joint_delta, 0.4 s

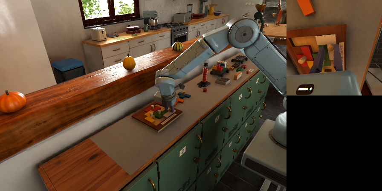R joints -33 39 2 92 -39 69 -69, 525 257 43, 4 -30 -95, -99 -13 0, 25. Torso joints 540. Camera 55 873 541, 65 -60 -47, -70 -71 -6

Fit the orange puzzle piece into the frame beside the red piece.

R558461514499535508451500
